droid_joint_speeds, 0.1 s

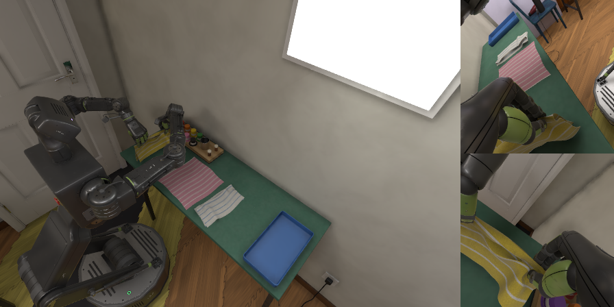R joints 86 -1 -82 53 105 -65 -40, 533 135 111, 0 -1 -100, 0 100 -1, 0, tips 18 43 122, 20 59 126, 5 53 127, -13 48 122, -28 49 109. L joints 74 59 -69 121 105 -68 -32, 363 139 122, 0 0 -100, -1 100 0, 0, tips 15 -39 124, 20 -52 126, 5 -47 125, -13 -47 122, -28 -49 109. Torso joints 332. Base. Camera -48 -836 1076, 53 44 -72, 67 -74 5

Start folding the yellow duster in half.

[0.04, -0.02, 0.03, -0.03, 0.01, -0.04, 0.00, 1.00, 0.000, 0.000, 0.000, 0.000, 0.000, 0.000, 0.000, 0.000, 0.000, 0.000, 0.000, 0.000, 0.000, 0.000, 0.000, 0.04, -0.01, 0.03, 0.00, 0.03, -0.04, 0.03, 1.00, 0.000, 0.000, 0.000, 0.000, 0.000, 0.000, 0.000, 0.000, 0.000, 0.000, 0.000, 0.000, 0.000, 0.000, 0.000, 0.000, 0.000, 0.000, 0.00]
